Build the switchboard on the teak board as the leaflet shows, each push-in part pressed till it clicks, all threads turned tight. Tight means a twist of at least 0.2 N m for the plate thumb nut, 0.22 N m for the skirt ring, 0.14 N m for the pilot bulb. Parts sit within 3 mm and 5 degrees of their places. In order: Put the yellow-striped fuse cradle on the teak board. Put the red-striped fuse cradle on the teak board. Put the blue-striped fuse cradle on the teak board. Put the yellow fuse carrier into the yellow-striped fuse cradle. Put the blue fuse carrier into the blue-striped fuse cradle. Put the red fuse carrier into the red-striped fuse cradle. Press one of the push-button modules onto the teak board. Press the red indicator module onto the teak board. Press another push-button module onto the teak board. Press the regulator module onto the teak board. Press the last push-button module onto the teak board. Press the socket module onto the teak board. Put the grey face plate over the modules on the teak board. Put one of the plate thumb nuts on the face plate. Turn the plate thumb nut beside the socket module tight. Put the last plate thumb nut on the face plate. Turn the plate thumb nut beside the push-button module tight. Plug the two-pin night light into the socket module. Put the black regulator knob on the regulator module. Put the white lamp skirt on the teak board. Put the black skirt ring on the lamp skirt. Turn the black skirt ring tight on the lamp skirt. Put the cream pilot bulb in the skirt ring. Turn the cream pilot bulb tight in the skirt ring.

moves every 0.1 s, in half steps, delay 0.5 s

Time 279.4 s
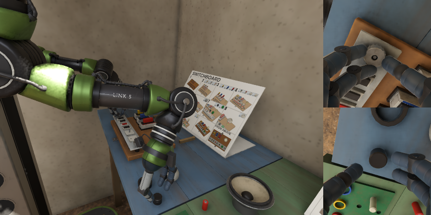C521 R502589332500600500562500578034t500474646i512525646m488525646e432510325 L451585445500600500565500576010t500514644i512480647m488493644e358504419

hold
L497500501
hold
Li500528487
L497500501
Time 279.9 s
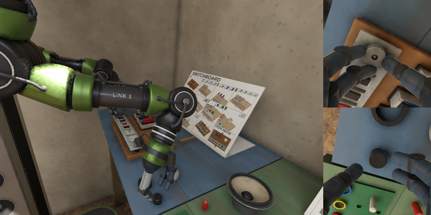C521 R502589332500600500562500578034t500474646i512525646m488525646e432510325 L451585445500600500565500576010t500514643i512480647m488493644e358504419

Lt500483492i500528488m500500501
Lt500492497i500514495m500500501
Lt500501500i500500501m500499500
Lt500502500i500499500m500498499
Lt500503500i500498500m500497500
Lt500503500i500497499m500495500
Lt500507500i500495499m500487501
Lt500507501m500483502
Li500499500m500484503
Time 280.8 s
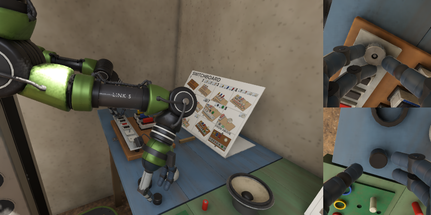C521 R502589332500600500562500578034t500474646i512525646m488525646e432510325 L451585445500600500565500576012t500515644i512478648m488493644e358504419

Lt500503501i500502500m500493502
Lt500502501i500503500m500499501
L496500500500478500500
L489500504502442501500
L487500505502408501500
